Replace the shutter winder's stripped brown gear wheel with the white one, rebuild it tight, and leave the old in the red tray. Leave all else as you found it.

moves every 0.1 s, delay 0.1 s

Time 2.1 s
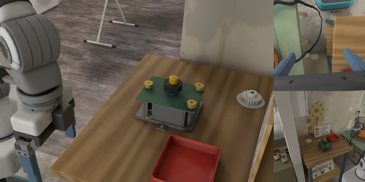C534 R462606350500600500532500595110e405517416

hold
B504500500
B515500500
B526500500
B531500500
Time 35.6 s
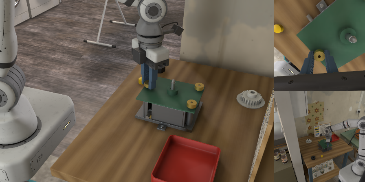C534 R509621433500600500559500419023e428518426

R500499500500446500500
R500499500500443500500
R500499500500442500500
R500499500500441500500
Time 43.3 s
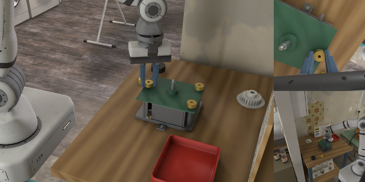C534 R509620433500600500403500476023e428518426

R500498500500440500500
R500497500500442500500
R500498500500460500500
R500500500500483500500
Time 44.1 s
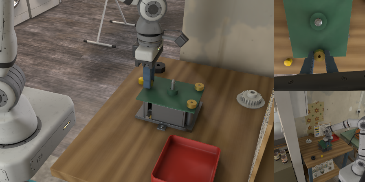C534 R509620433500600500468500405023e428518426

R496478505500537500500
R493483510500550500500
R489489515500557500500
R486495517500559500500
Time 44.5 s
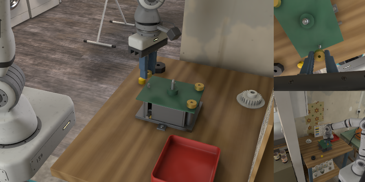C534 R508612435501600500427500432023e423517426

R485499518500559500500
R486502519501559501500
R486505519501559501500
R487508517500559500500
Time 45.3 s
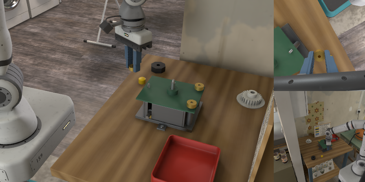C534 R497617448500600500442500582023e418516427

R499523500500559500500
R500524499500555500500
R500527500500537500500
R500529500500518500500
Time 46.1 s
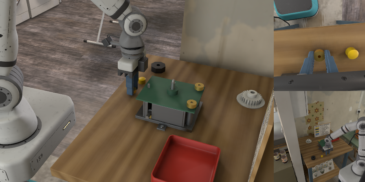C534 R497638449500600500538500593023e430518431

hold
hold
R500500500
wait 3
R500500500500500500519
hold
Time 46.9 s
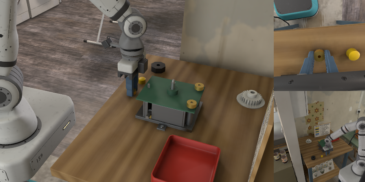C534 R497638449500600500537500593023e430519431

hold
hold
hold
hold
R500496500
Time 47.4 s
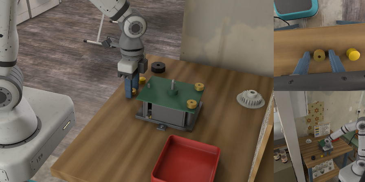C534 R497638449500600500537500593042e430519431

R500488500
R500476500500506500500
R500462500500520500500
R503452499500532500500
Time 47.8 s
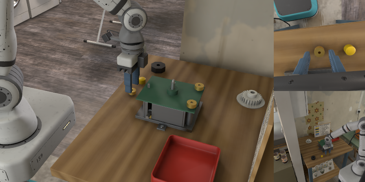C534 R497631449500600500543500590042e427518430

R509450496500537500500
R520456493500537500500
R533468488500538500500
R543478483500538500500
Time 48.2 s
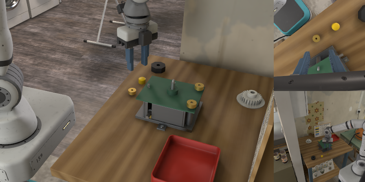C534 R503612447500600500583500556042e419516428

R549486481500538500500
R550491481499537500500
R550496481499537500500
R550499481500538500500
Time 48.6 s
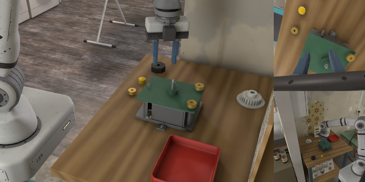C534 R525606438499600500600501497042e438521428

R549503480500538499500
R544512483499537499500
R532527488499537500500
R519536493500532500500
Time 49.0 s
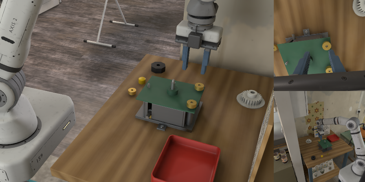C534 R543611431499600500584501445042e455528427

R507533497500521499500
R501522499500510499500
R499510501
hold
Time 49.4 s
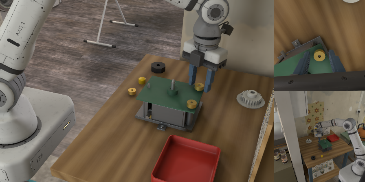C534 R545621430500600500571500430042e459530427

hold
hold
hold
R500500500500500500460
R500500500500500500460
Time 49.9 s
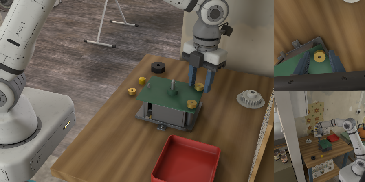C534 R545621430500600500571500430042e459530427

R500500500500500500461
hold
R499499500
hold
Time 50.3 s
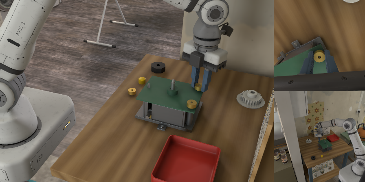C534 R546621430500600500571500430023e459530427

R499499500500491500500
R499499500500469500500
R499499500500449500500
R499499500500440500500
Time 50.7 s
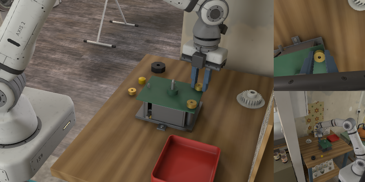C534 R545621430500600500588500453023e459530427

R499499500500439500500
R499499500500439500500
R499499500500440500500
R499499500500440500500
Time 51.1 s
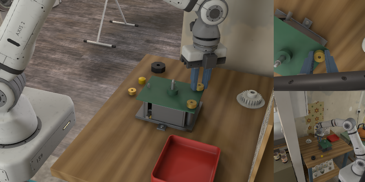C534 R545621430500600500592500538023e459530427

R499499499500439500500
R499499499501439500500
R499498499501439500500
R499498499500439500500
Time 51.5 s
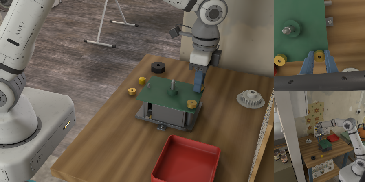C534 R545621430500600500530500595023e458530427

R500498499500439500500
R500498499500440500500
R500498499500440500500
R500498499500439500500
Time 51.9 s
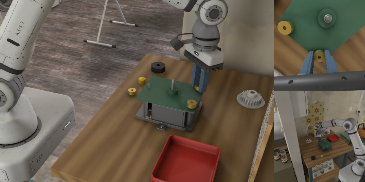C534 R545621430500600500446500584023e458530427

R500498499500439500500
R500498499500439500500
R501498499500439500500
R501498500500439500500
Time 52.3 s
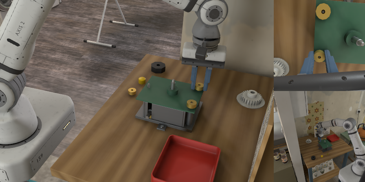C534 R545621430500600500400500500023e458530427

R501498500500440500500
R501498500500440500500
R500498500500439500500
R500497500500439500500
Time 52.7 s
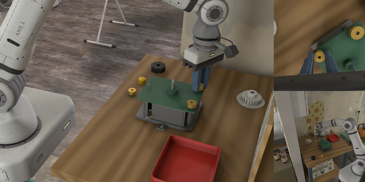C534 R546621430500600500427500431023e459530427

R500497500500448500500
R500497500500471500500
hold
R500497500500499500500
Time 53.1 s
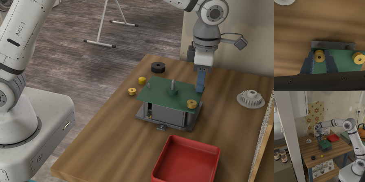C534 R546621430500600500478500402023e459530427

hold
R500500500
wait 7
R500500500500500500511
hold
hold
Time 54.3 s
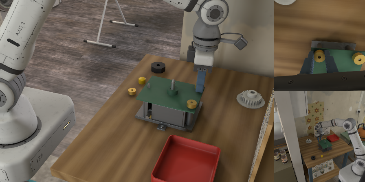C534 R546621430500600500478500402023e459530427

hold
R500500500500503500500
R499499500500521500500
R498498500500543500500
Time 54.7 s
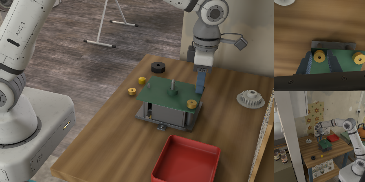C534 R546621430500600500473500404034e459530427

R498498500500555500500
R499499500500558501500
R500499500500558501500
R500500500500558500500
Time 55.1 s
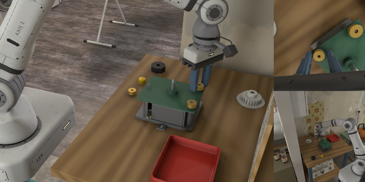C534 R545620430500600500413500450034e458530427

R500500500499558500500
R500500500500559500500
R500500501500559500500
R499500500500558500500
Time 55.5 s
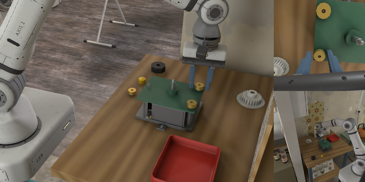C534 R545620430500600500405500532034e458530427

R500500500500558500500
R500500500500558500500
R500500500500559500500
R500500500500559500500
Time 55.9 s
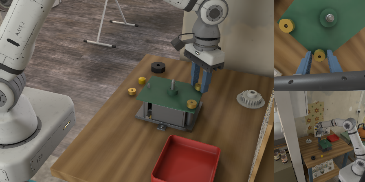C534 R545621430500600500461500592034e458530427

R500500500500558500500
R500500500500558500500
R500499500500558500500
R500500500500558500500
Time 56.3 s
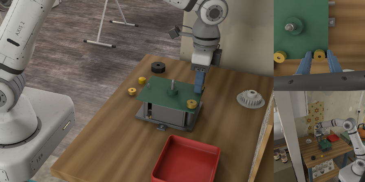C534 R545621430500600500543500590034e458530427

R500500500500559500500
R499500500500559500500
R500500500500558500500
R500500500500558500500
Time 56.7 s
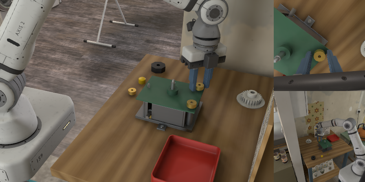C534 R545621430500600500596500527034e458530427

R500500500500558500500
R499500500500558500500
R500500500500559500500
R500500500500556500500
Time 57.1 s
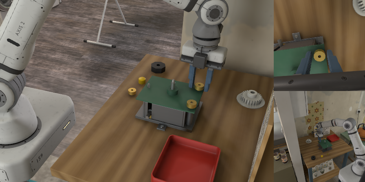C534 R545621430500600500584500446034e459530427

R500500500500537500500
R500499500500515500500
hold
R500500500
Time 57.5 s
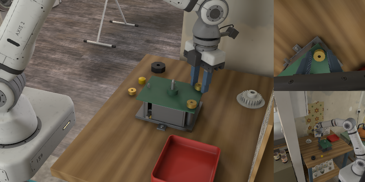C534 R545621430500600500553500415034e459530427

R499500500500500500466
hold
hold
hold
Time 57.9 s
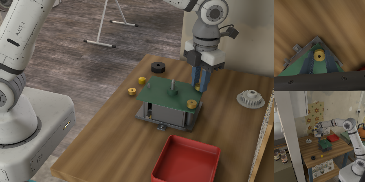C534 R545621430500600500553500415024e459530427

R500500500500497500500
R500500500500478500500
R500500500500457500500
R500500501500445500500
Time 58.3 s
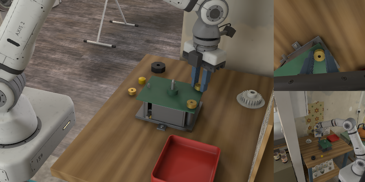C534 R545621430500600500576500435023e459530427

R500500501500442500500
R500499501500441500500
R500499501500441500500
R499499501500442500500
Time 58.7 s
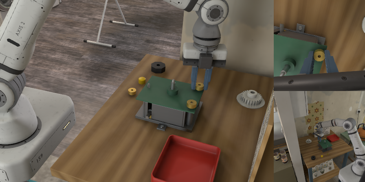C534 R545621430500600500600500504023e459530427

R499499501501442500500
R499499501501442500500
R499499501500441500500
R499499500500441500500
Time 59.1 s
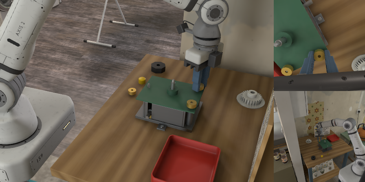C534 R545621430500600500564500577023e458530427

R499499500500442500500
R499499500500442500500
R499499500500442500500
R499499500500441501500
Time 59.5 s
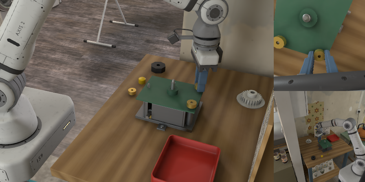C534 R545621430500600500474500597023e458530427

R499499500500441501500
R499499500500442500500
R499498500500442500500
R499498499500441500500
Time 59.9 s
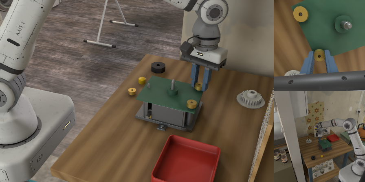C534 R545621430500600500416501554023e458530427

R499498499500441500500
R499498499500442501500
R500498499500442501500
R500498499500442500500
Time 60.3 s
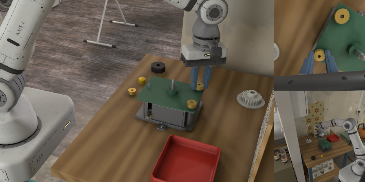C534 R545621430500600500404500473023e458530427

R500498499500442500500
R500498499500441500500
R500498500500444500500
R500498500500463500500
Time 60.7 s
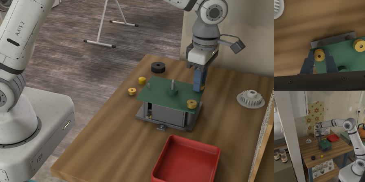C534 R545620430500600500457500410023e458530427

R500498500500485500500
hold
hold
R500498500500500500511
hold
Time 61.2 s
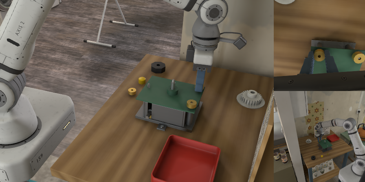C534 R545620430500600500478500402023e458530427

hold
hold
R500500500500503501500
R500500500500521500500
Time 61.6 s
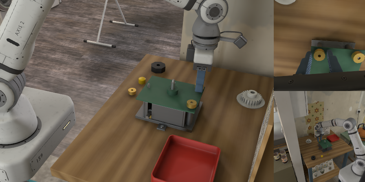C534 R545620430500600500478500402034e458530427

R500501500500543500500
R499500500500555500500
R500500500500558500500
R500500500500558500500
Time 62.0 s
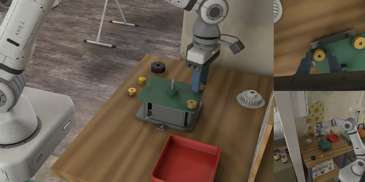C534 R545620430500600500433500426034e458530427

R499500500500558500500
R499500500500559500500
R500500500500559500500
R500500500500558500500
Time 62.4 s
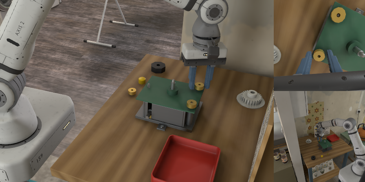C534 R545620430500600500400500501034e458530427

R500500500500558500500
R500500500500558500500
R500500500500558500500
R500500500500559500500
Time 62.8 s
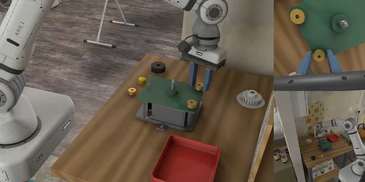C534 R545620430500600500434500575034e458530427

R500500500500559500500
R500500500500558500500
R500500500500558501500
R500500500500558500500
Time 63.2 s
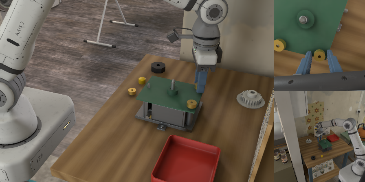C534 R545620430500600500513500599034e458530427

R500500500500558500500
R499500500500559500500
R499500500500559500500
R500500500500558500500
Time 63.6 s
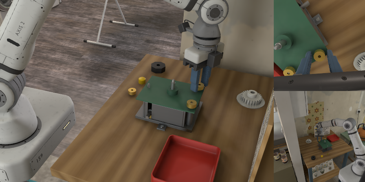C534 R545620430500600500583500556034e459530427

R500499500500558500500
R500500500500558500500
R500500500500558500500
R500500500500559500500
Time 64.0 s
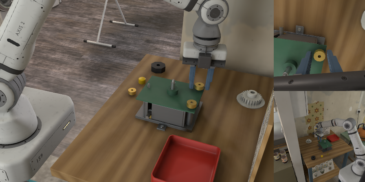C534 R545620430500600500597500475034e459530427

R500500500500556500500
R499500500499537500500
R500500500499515500500
R500500501500503500500
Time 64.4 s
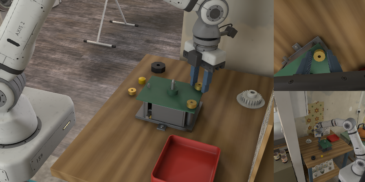C534 R545621430500600500556500417034e458530427

R500500500
R500499500500500500466
R500499500
hold
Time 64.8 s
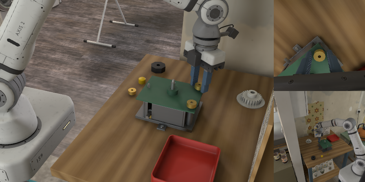C534 R545620430500600500553500415034e459530427

hold
hold
hold
R499500500500497500500
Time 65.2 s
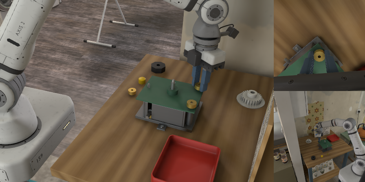C534 R545620430500600500553500415023e459530427

R499500500500478500500
R499500500500457500500
R499500500500445500500
R499500500501441500500
